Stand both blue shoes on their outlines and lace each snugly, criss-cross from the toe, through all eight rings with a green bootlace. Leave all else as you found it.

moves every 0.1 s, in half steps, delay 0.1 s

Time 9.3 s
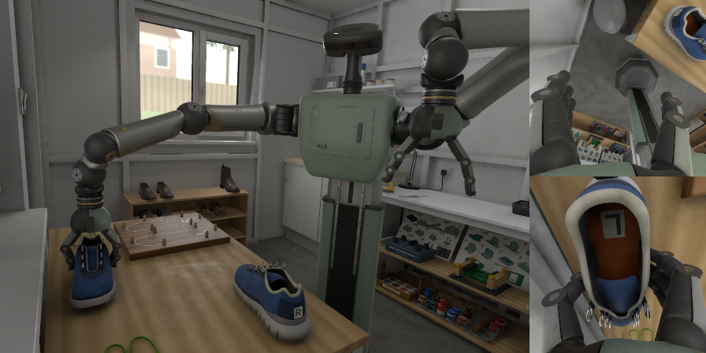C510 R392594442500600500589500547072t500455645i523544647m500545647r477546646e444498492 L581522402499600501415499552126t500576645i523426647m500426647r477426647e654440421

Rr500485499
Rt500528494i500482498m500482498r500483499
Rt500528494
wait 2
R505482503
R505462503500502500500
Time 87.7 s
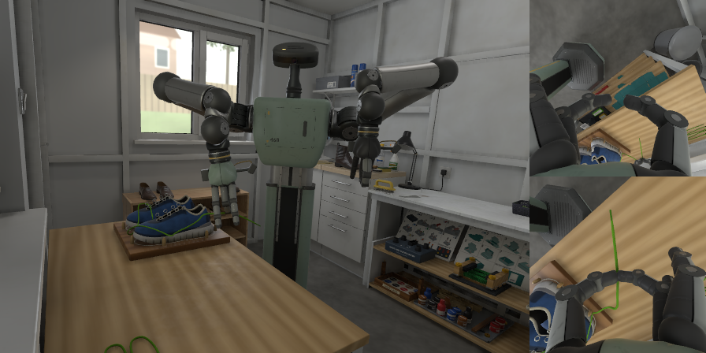C510 R482563460520598501501501400000t500492630i523578645m500505632r477577645e422474516 L575541477500600500481500402015t500517629i523398629m500484631r477397629e639452510

hold
R500500502
hold
hold
R498498502
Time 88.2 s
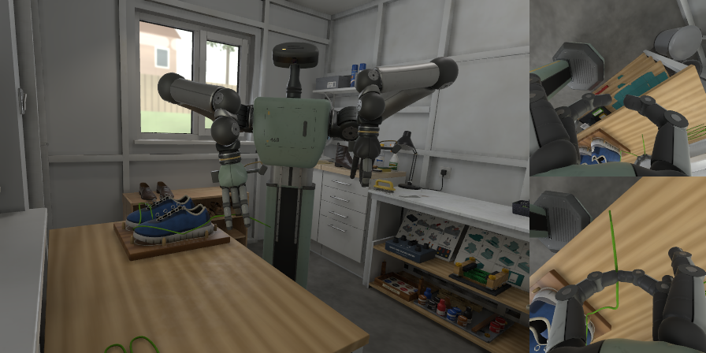C510 R486563459521598500501500400000t500492630i523578645m500505632r477577645e424474515 L575541477500600500481500402015t500517629i523398629m500484631r477397629e639452510

hold
R496498503
hold
hold
hold
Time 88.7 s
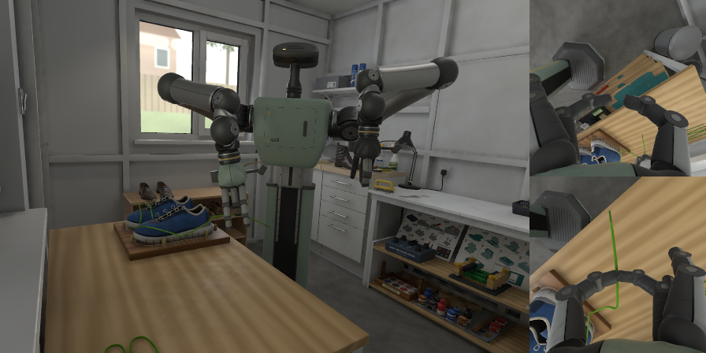C510 R485563459521598500501500400000t500492630i523578645m500505632r477577645e424474515 L575541477500600500481500402015t500517629i523398629m500484631r477397629e639452510

B500500498
B499498489
R498498502 B497494474
B494491458
B492488445
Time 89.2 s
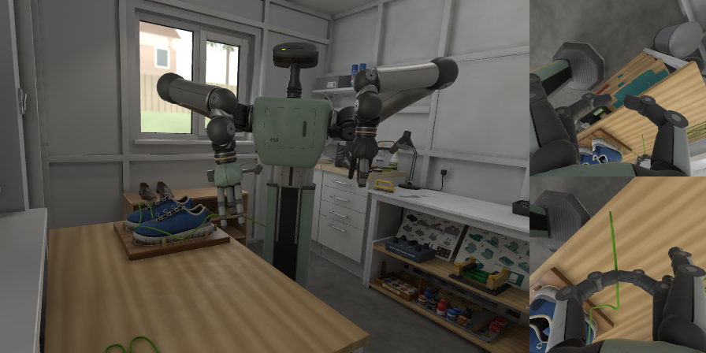C510 R478563462520598499496500400000t500492630i523578645m500505632r477577645e417474524 L568541476500600501477500403015t500517629i523398629m500484631r477397629e631452505

B491486435
B491485431
B490486431
B491487436
B493489445
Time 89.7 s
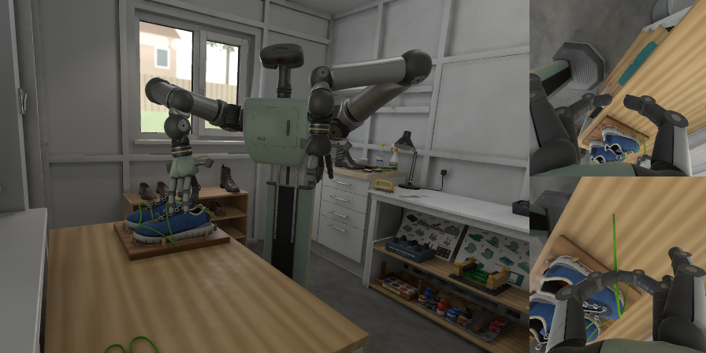C510 R441563487520598494471500404000t500492630i523578645m500505632r477577645e397474562 L531541477500600500453500412015t500517629i523398629m500484631r477397629e600452489

B494491456
B496494470
B498497486
B500497490
B500495480
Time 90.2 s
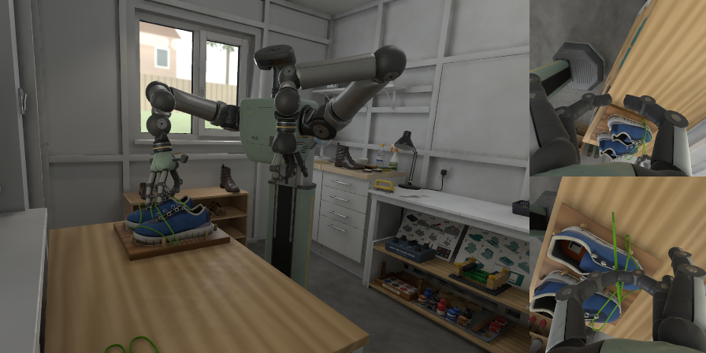C510 R425562502519598492460500409000t500492630i523578645m500505632r477577645e392474578 L514541481500600500443500418015t500517629i523398629m500484631r477397629e586452485

B499491463
R495500507500500500500 B498487449
R494498509 B498484439
Re503496495 B497483432
B497483431
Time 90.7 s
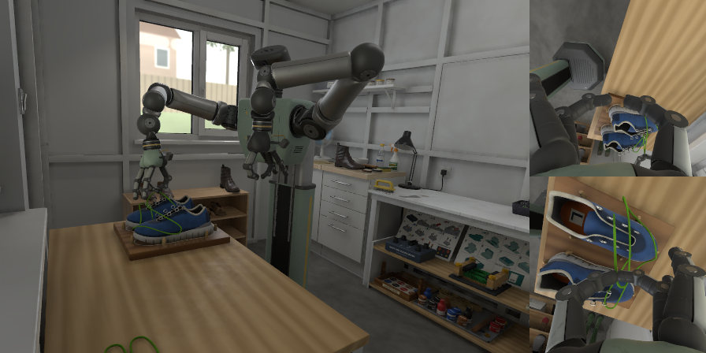C510 R405563524517598489445500417000t500492630i523578645m500505632r477577645e385474609 L489541488500600500430500429015t500517629i523398629m500484631r477397629e557451480

B497484434
B498486441
B498488450
B499491465
B499496482
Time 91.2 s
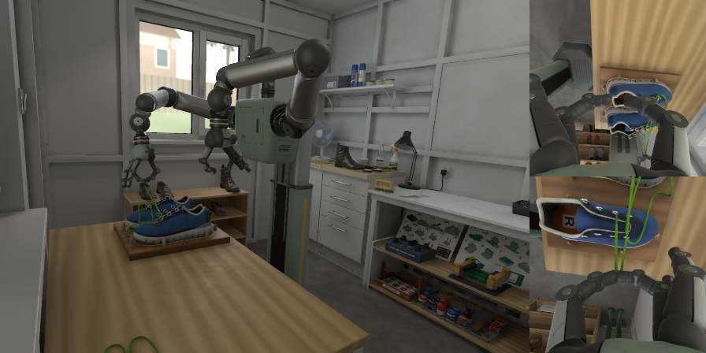C510 R384563559514598485427500431000t500492630i523578645m500505632r477577645e384474641 L458541505501600500415500447015t500517629i523398629m500484631r477397629e526452481

hold
L506500497500500502500
hold
hold
hold
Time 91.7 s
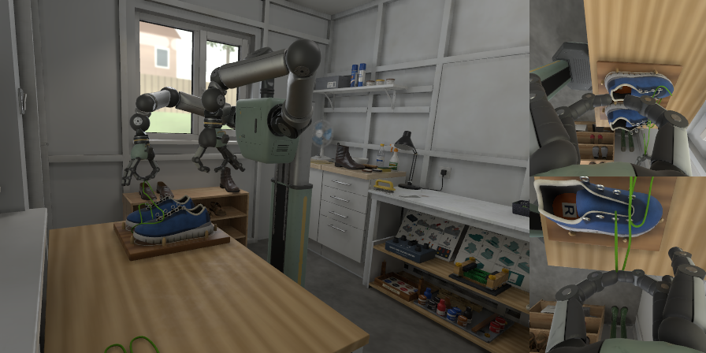C510 R384562560514598485427500432000t500492630i523578645m500505632r477577645e384474643 L457541505500600500415500448015t500517629i523398629m500484631r477397629e525452480

hold
hold
hold
hold
R503506493498498498500 L489506508504498499500
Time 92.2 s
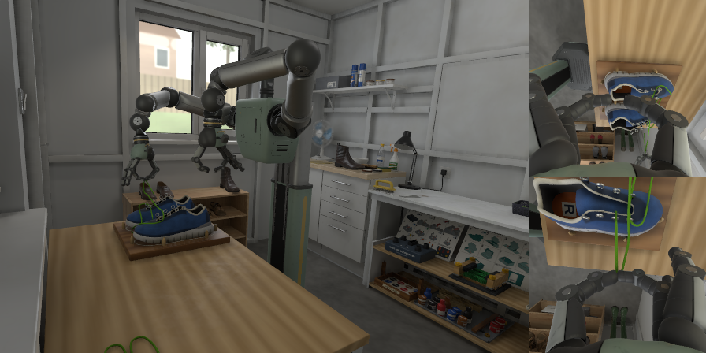C510 R384562560514598485427500432000t500492630i523578645m500505632r477577645e384474643 L457541506500600500415500448015t500517629i523398629m500484631r477397629e525452481

R503514485495496495500 L474514515508498499500
R502518479495496495500 L452526525513496496500
R502516479493498495500 L433536534519494494500
R504510489495498497500 L422546541524492496500
R502504500 L418548543524490496500
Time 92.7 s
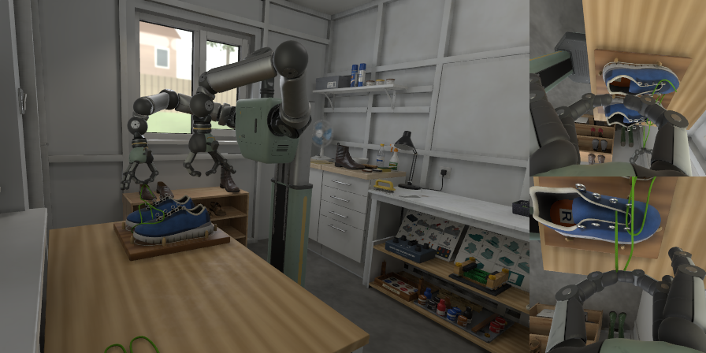C510 R385566555518597482428500430000t500492630i523578645m500505632r477577645e383478641 L445548512503599512417509445015t500517629i523398629m500484631r477397629e509456481

L420546543524490496500e415534511
L419546545526492495500
L418546543524492498500
L420548541524492498500
L426548538522492496500
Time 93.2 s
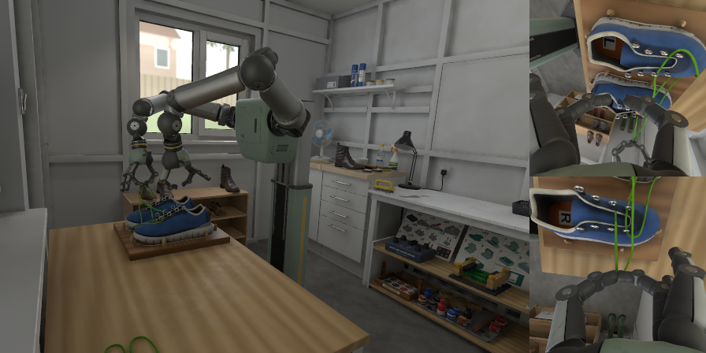C510 R385567555518597482429500430000t500492630i523578645m500505632r477577645e383478641 L422561523506594535422526443015t500517629i523398629m500484631r477397629e487467485

L433548534520496496500
L457550522514506498500
L482552511506514499500
L497544505502516502500
L502532502500512502500
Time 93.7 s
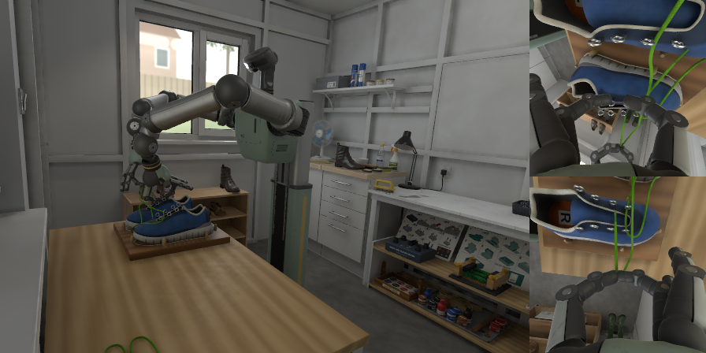C510 R384567555518597482429500430000t500492630i523578645m500505632r477577645e383477641 L410575530512588546421536450015t500517629i523398629m500484631r477397629e473478491

L502516500
L502504500498502500500
hold
hold
hold
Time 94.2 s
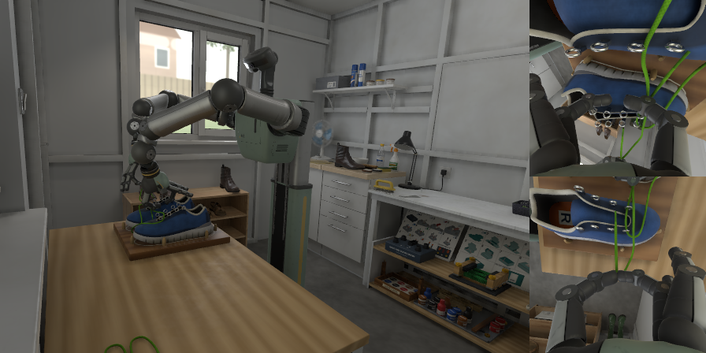C510 R385567555518597482429500430000t500492630i523578645m500505632r477577645e383478641 L410578529513588545419536453015t500517629i523398629m500484631r477397629e471479492

hold
L503498504
R502498500 L501496504
hold
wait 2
L516490507
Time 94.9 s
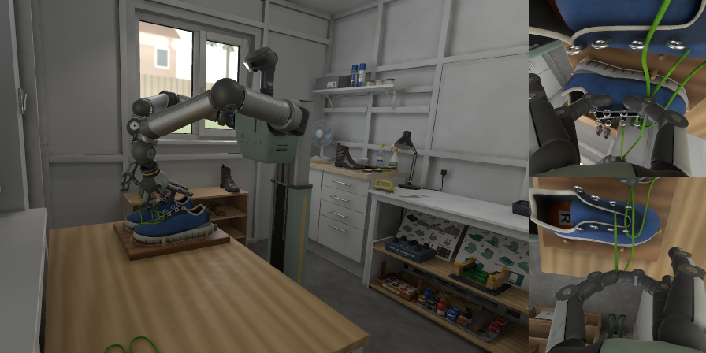C510 R385566555518597482429500430000t500492630i523578645m500505632r477577645e383478640 L410578530513588545419536453015t500517629i523398629m500484631r477397629e471479492

R504496499 L531480515
R505486495498500500500 L555462525e540474474
R508470486494500503500 L575448531502498500500e559468465
R511446472489500504500 L587440523502488502500e585474452
R513424457485500505500 L591440510500478500500
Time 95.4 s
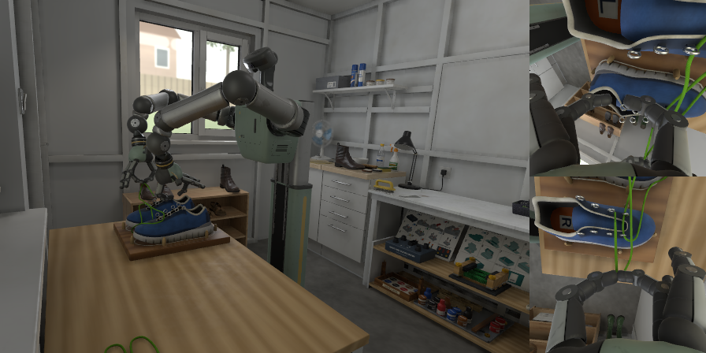C510 R385560551517596477429496430000t500492630i523578645m500505632r477577645e384475641 L425567535511588546421535450015t500517629i523398629m500484631r477397629e487472483

R517412448483498505500 L585444497500470500500
R518410444481498506500e511468492 L577450490502466500500
R519408438481498506500e514466485 L573452487502464498500
R522410433481498506500e516470475 L567456488500466498500
R525414426481498506500e518472466 L552466493500474500500
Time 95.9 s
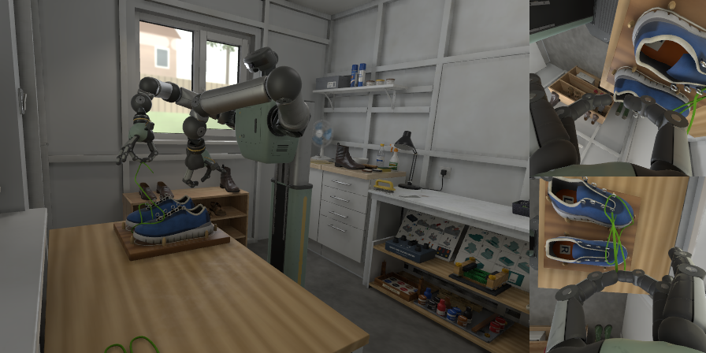C510 R390536535513591462430481431000t500492630i523578645m500505632r477577645e387466638 L445554533496588547440536428015t500517629i523398629m500484631r477397629e518472473

R527412422481496506500e521472460 L534476496500482500500
R529418424481496507500e523474457 L516488499
R527418422481496507500e527474457
R527416422481496506500e530474454
R529414422481498506500e532476454
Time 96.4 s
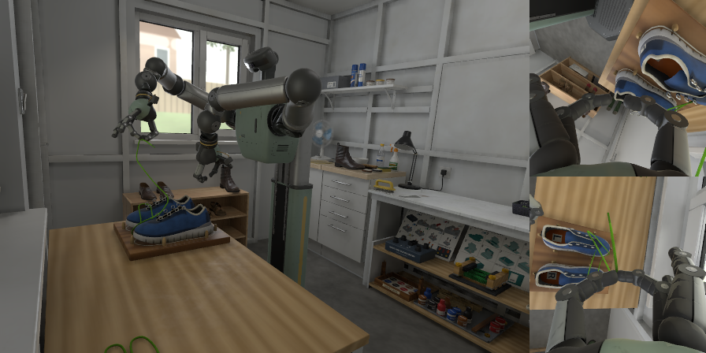C510 R397514512509584447435465433000t500492630i523578645m500505632r477577645e394458626 L450551532492588547446536424015t500517629i523398629m500484631r477397629e525473472

R530420428481498507500e533478455
R527426434483498507500e533480459
R518446454487498504500
R511466474490498502500
R504484491
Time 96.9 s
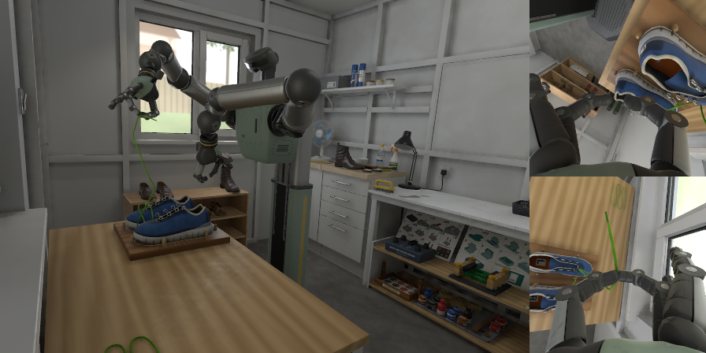C510 R403497496507577436438454437000t500492630i523578645m500505632r477577645e402453618 L450551532493588547446536424015t500517629i523398629m500484631r477397629e525473472

R500494500
hold
hold
hold
hold
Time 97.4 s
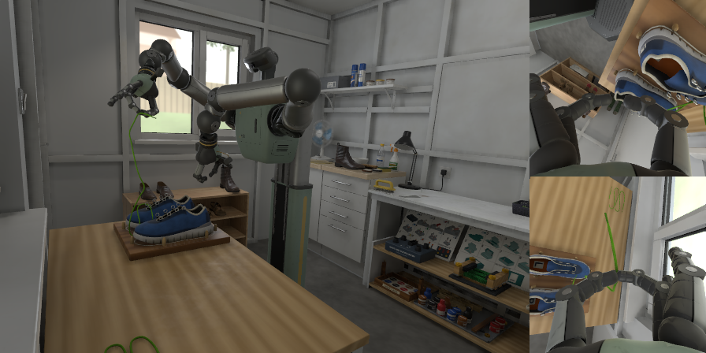C510 R403497495507576436438453437000t500492630i523578645m500505632r477577645e402453617 L450551532493588547446536424015t500517629i523398629m500484631r477397629e525473472

hold
R499498506
hold
R501498506 L501500504
hold
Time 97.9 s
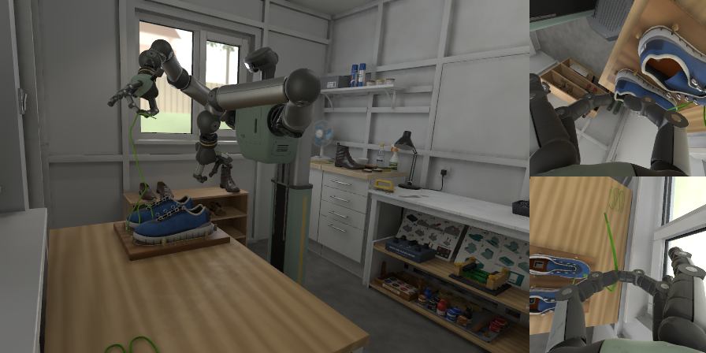C510 R403497496507576436438453437000t500492630i523578645m500505632r477577645e401453618 L450551532493588547446536424015t500517629i523398629m500484631r477397629e525473472

L501498504
hold
hold
hold
hold
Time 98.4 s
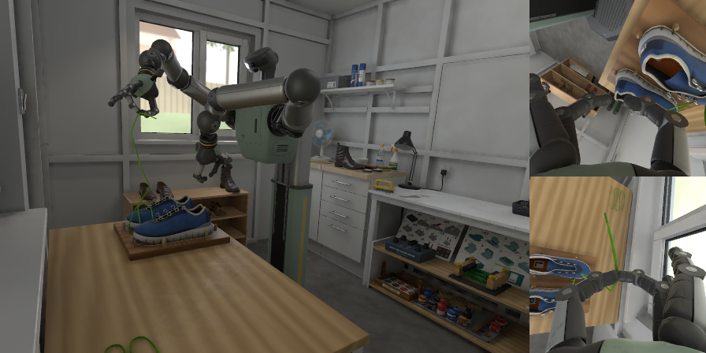C510 R403497496507576436438453437000t500492630i523578645m500505632r477577645e401453618 L450551532493588547446536424015t500517629i523398629m500484631r477397629e525473472

hold
hold
hold
hold
hold
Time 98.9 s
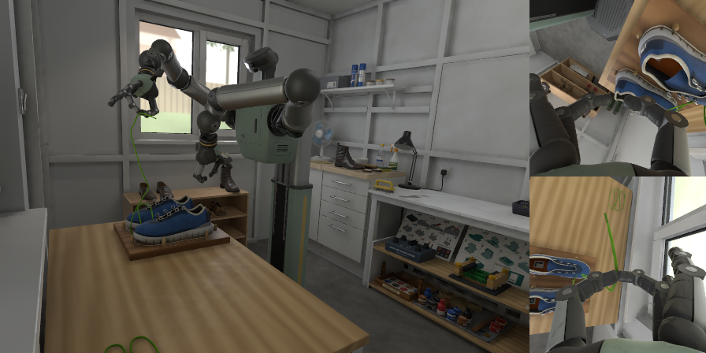C510 R403497496507576436438453437000t500492630i523578645m500505632r477577645e401453618 L450551532493588547446536424015t500517629i523398629m500484631r477397629e525473472

hold
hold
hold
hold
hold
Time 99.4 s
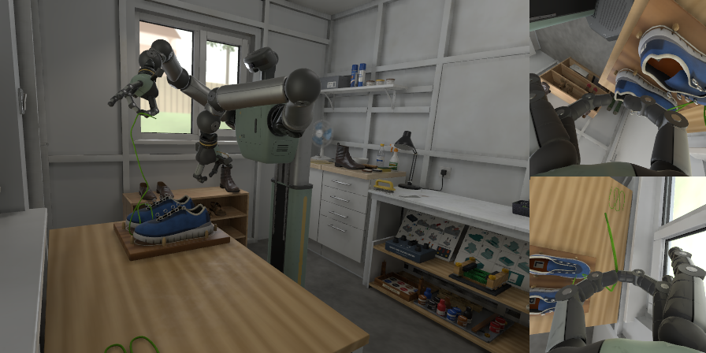C510 R403497496507576436438453437000t500492630i523578645m500505632r477577645e401453618 L450551532493588547446536424015t500517629i523398629m500484631r477397629e525473472

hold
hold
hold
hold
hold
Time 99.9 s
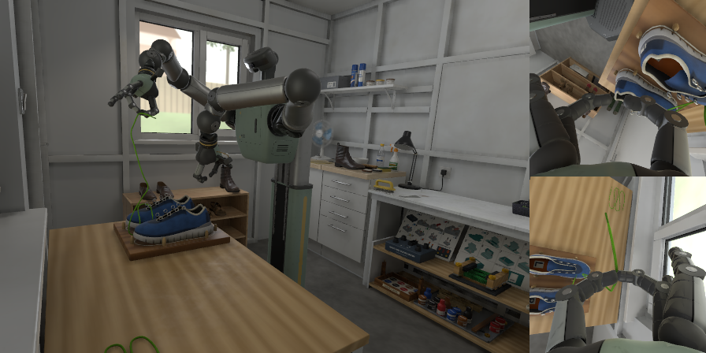C510 R403497496507576436438453437000t500492630i523578645m500505632r477577645e401453618 L450551532493588547446536424015t500517629i523398629m500484631r477397629e525473472

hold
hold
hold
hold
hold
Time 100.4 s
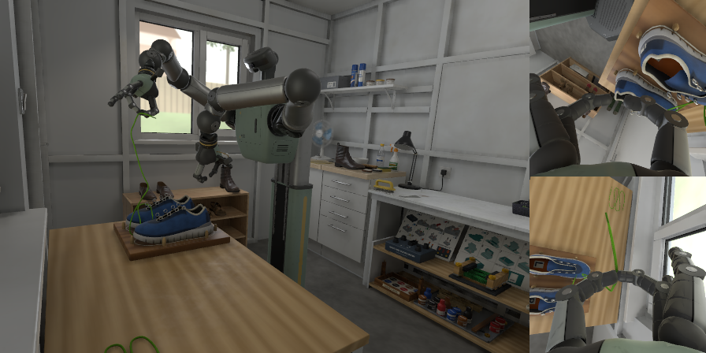C510 R403497496507576436438453437000t500492630i523578645m500505632r477577645e401453618 L450551532493588547446536424015t500517629i523398629m500484631r477397629e525473472

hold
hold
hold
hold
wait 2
R488496510500500502500
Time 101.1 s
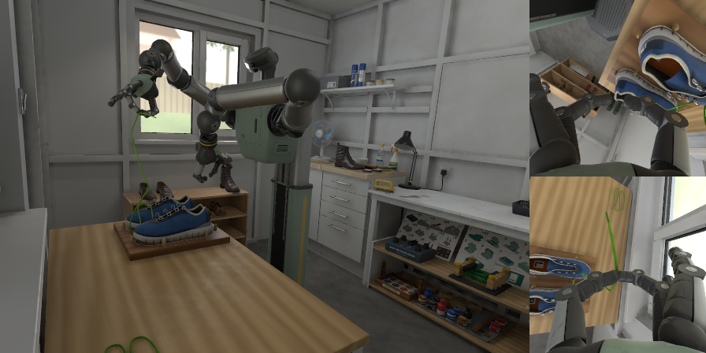C510 R403497496507576436438453437000t500492630i523578645m500505632r477577645e401453618 L450551532493588547446536424015t500517629i523398629m500484631r477397629e525473472

R471492521501502504500
R444484537501504508500
R420478551504504509500
R405474560504506511500e496480533
R400474563504506513500e498480533
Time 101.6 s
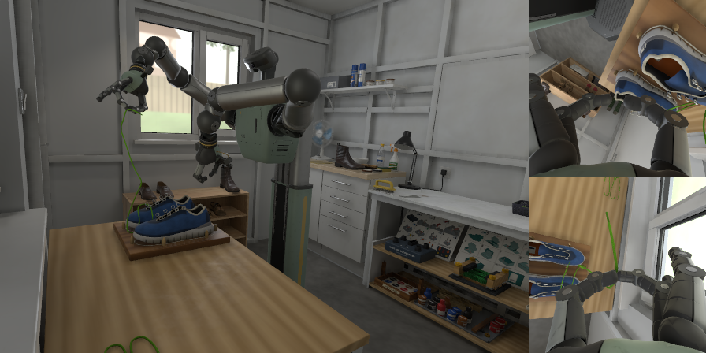C510 R386493506499578438439450438000t500492630i523578645m500505632r477577645e400450625 L450551532493588547446536424015t500517629i523398629m500484631r477397629e525472472

R400478563504506513500e499486529
R400482567504506513500e497490527
R407496572506506511500e493494530
R411514583510508508500 L498498502
R423536589511508506500 L486504502500502500500
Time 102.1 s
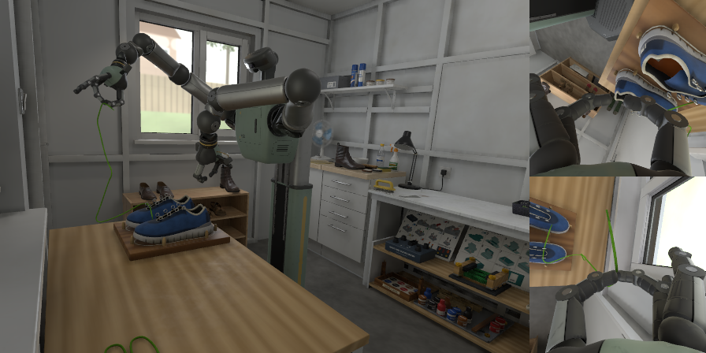C510 R359491524488581442441447439000t500492630i523578645m500505632r477577645e398448635 L450551532493588547446536424015t500517629i523398629m500484631r477397629e525473472

R435552591511508506500 L470510501500506500500
R445564589513506504500 L445520498500512500500
R453570588514506501500e480520544 L424528495500518500500
R468580579514506498500e482522536 L413532493500520500500
R485592566513506494500e481530528 L411534494500520500500
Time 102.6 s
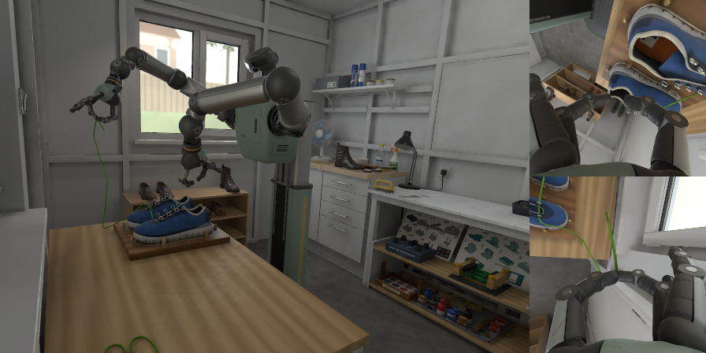C510 R344509547483587453439453436000t500492630i523578645m500505632r477577645e391453648 L434557531499588548437536432015t500517629i523398629m500484631r477397629e506472475

R507602548514504489500e480536512 L413534493498520500500
R525606528514502487500e481538495 L415534493498520502500
R539604511514500485500 L428540497500520502500
R543602504511500484500 L447546497500520502500
R545600504511500484500 L465546500498518502500
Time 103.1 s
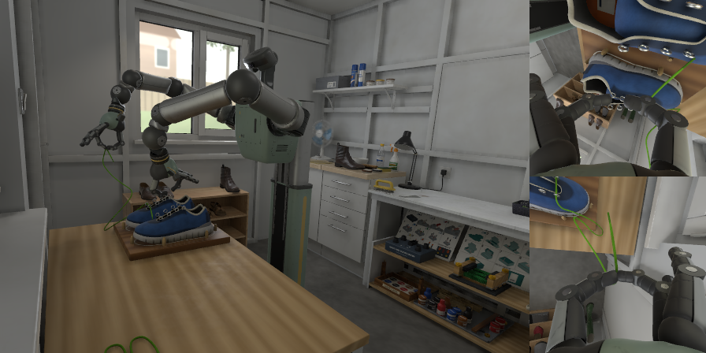C510 R351538554493593464433469433000t500492630i523578645m500505632r477577645e386464649 L413568529508588547425536445015t500517629i523398629m500484631r477397629e480474487

R549600503511500484500 L480548502498516500500
R557590502511500484500e491540473 L489540504500512500500
R562574503511500484500e495530474 L492530503500510502500
R570556504511500484500e498522476 L498516502
R573540501510500486500
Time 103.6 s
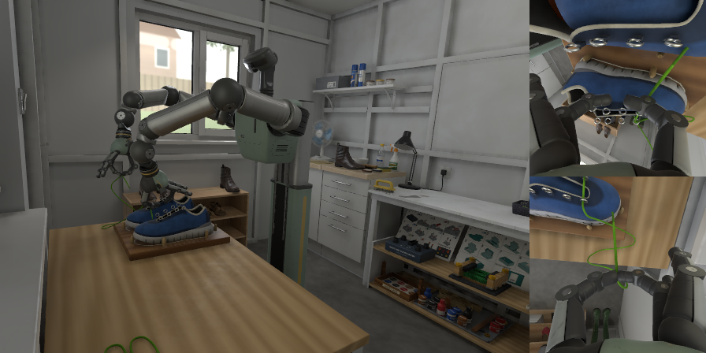C510 R366560555508596475429487431000t500492630i523578645m500505632r477577645e384473644 L409578530513588546419536454015t500517629i523398629m500484631r477397629e471479493

R578530502508500486500
R574524503508500488500
R558518504508500490500
R541512501505500493500
R522506500 L502498500
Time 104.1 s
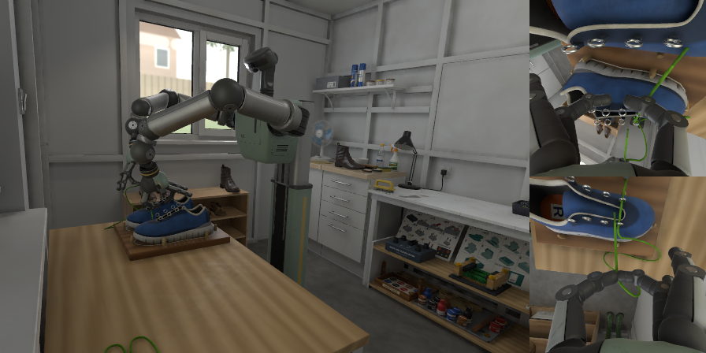C510 R383567556517597481428499430000t500492630i523578645m500505632r477577645e384477641 L409578530513588546419536454015t500517629i523398629m500484631r477397629e471479493

hold
R502498502
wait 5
R502498500
hold
L502500500
hold
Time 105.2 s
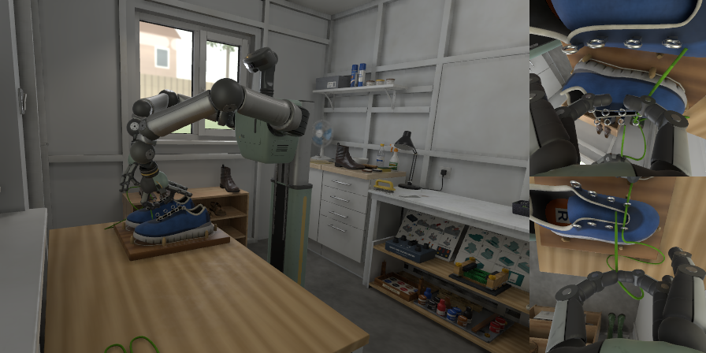C510 R384567555517597481428499430000t500492630i523578645m500505632r477577645e384477641 L409578529513588546419536454015t500517629i523398629m500484631r477397629e471479493

hold
R510496500
R518496501
R520500498
R515506495
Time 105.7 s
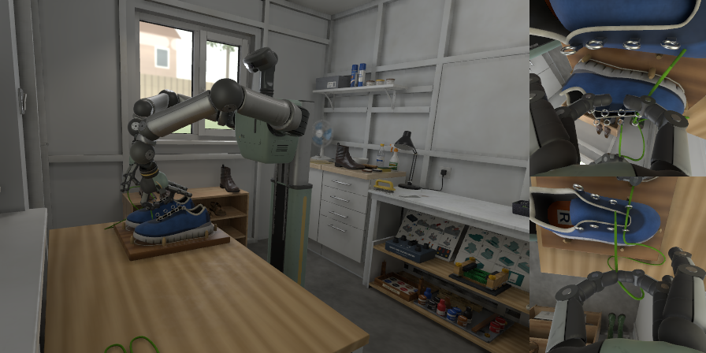C510 R386567555517597481428499430000t500492630i523578645m500505632r477577645e384477641 L409578529513588546419536454015t500517629i523398629m500484631r477397629e471479493

R508506497 L502498502
hold
hold
hold
R504502499
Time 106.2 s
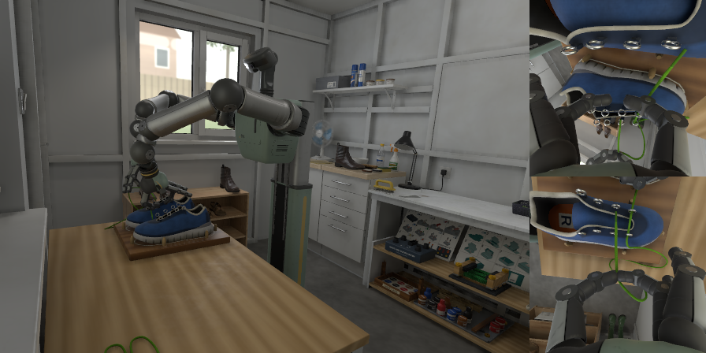C510 R387568555517597481428499430000t500492630i523578645m500505632r477577645e383478640 L409578529513588546419536454015t500517629i523398629m500484631r477397629e471479493

R508508497
R511510492
R512506490
R514504487
R516506485498500498500
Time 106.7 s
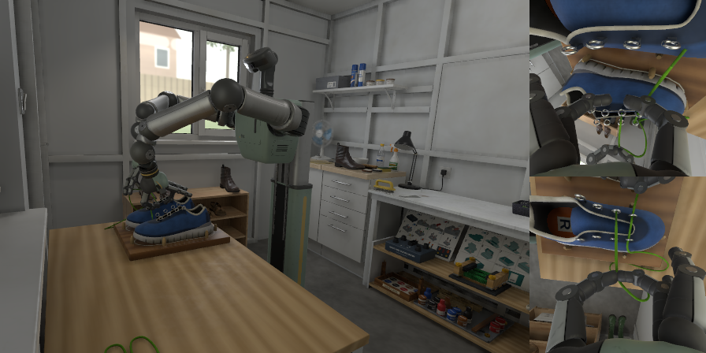C510 R389570552517597481428499430000t500492630i523578645m500505632r477577645e384479638 L409578529513588546419536454015t500517629i523398629m500484631r477397629e471479493

R515514483492496491500
R511520484485494484500e495528505
R509524484480492481500
R507526484478490480500 L502498502
R508522486480492481500
